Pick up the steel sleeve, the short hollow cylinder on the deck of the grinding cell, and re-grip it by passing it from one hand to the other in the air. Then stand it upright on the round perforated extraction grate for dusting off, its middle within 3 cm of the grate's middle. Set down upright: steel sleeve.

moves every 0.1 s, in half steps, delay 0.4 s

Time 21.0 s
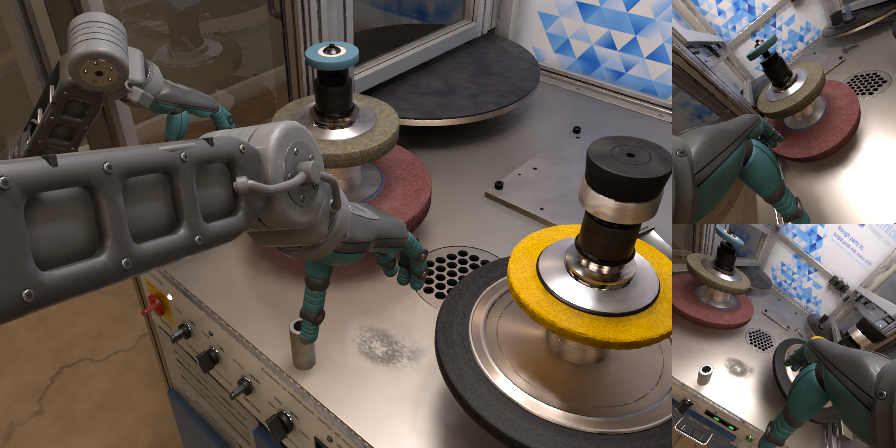C538 R502611362500600500572500570096t515488623i521606624m504606625r487607622e441532272 L446628455499600500428499430096t515512623i521394624m504394625r487393622e364641451

hold
Re508516490
Re518542472
Re525564462
Re529572463
Re530574468
Re528574471
Re527574477
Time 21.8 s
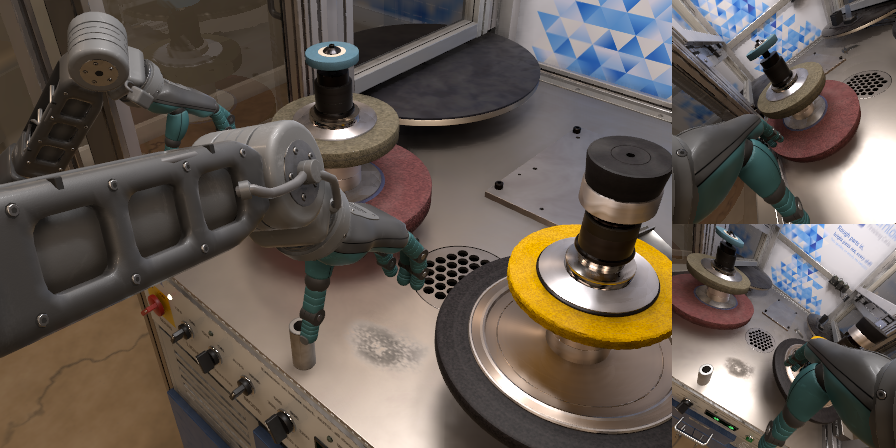C538 R502611362500600500572500570096t515488623i521606624m504606625r487607622e442535270 L446628455500600500428499430096t515512623i521394624m504394625r487393622e363641451

R500500500e525570483
Re521564488
Re520560492
R500500500e517558493
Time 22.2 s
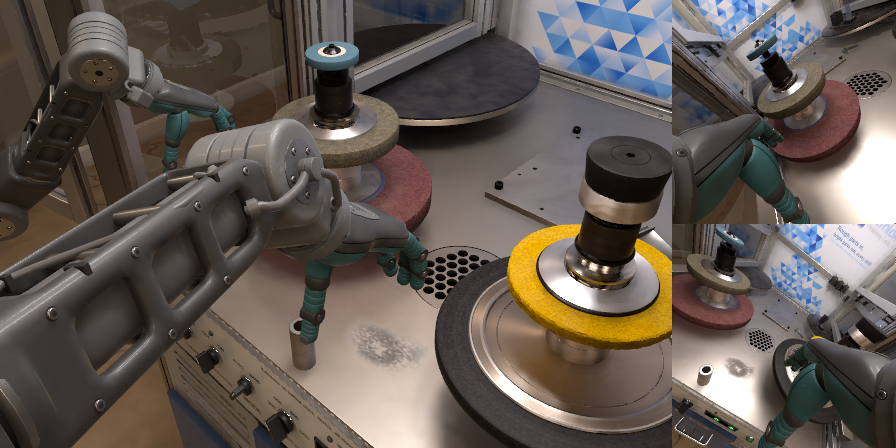C538 R502611362500600500572500570096t515488623i521606624m504606625r487607622e448550263 L446628455500600500428499430096t515512623i521394624m504394625r487393622e363641451

Re515546499
hold
hold
R500500500
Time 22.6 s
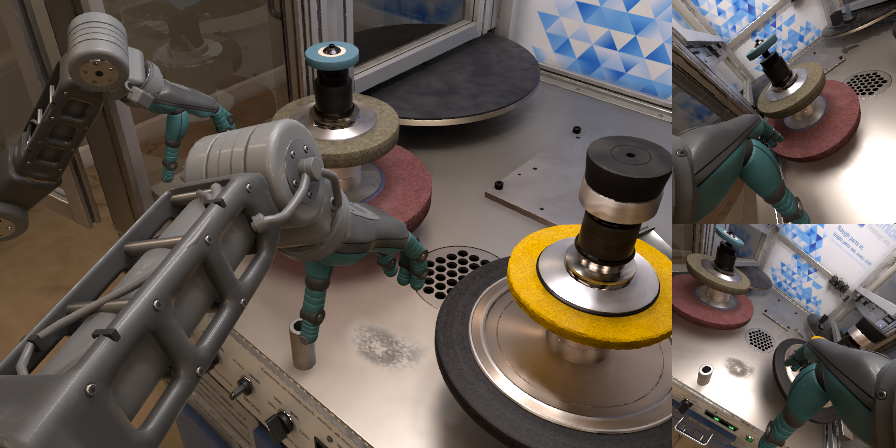C538 R502611362500600500572500570096t515488623i521606624m504606625r487607622e452563260 L446628455499600500428499430096t515512623i521394624m504394625r487393622e363641451

hold
Ri501500500r500489501
Ri502500500m501500500r500458494
Ri502500500m502500500r502437467
Rm502500500r503451448
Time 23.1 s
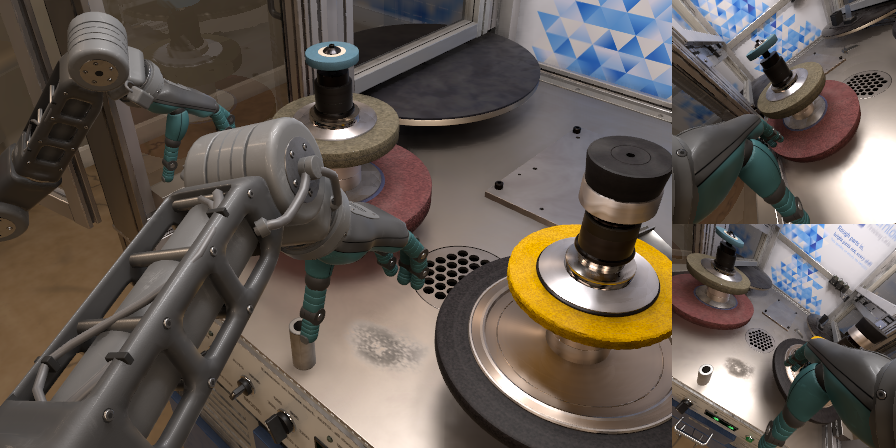C538 R502611362500600500572500570096t515488623i521606624m504606625r487607622e454569260 L446628455500600500428499430096t515512623i521394624m504394625r487393622e364641451

Rr502480459
Rr501497481
Rr500499493
Rr500500494
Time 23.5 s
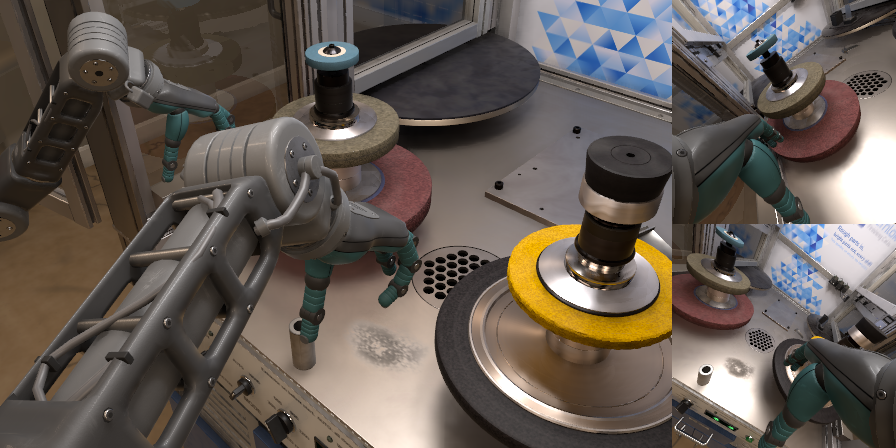C538 R502611362500600500572500570096t515488623i523605624m505606625r489549601e454569260 L446628455500600500428499430096t515512623i521394624m504394625r487393622e364641451

hold
Li501500500r500511501
Li502500500m501500500r500542494
Li502500500m502500500r502563467
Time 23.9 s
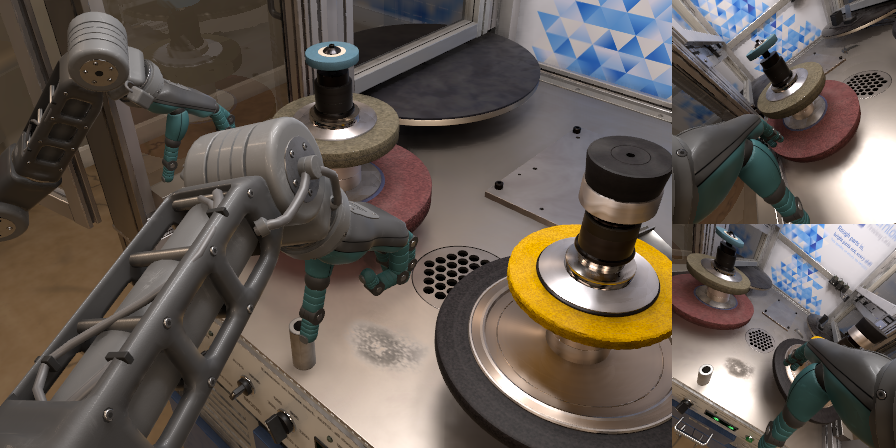C538 R502611362500600500572500570096t515488623i523606624m506606625r490539569e454569260 L446628455499600500428499430096t515512623i521394624m504394625r487393622e364641451

Lr503549448
Lr502521457
Lr501502478
Lr500500492
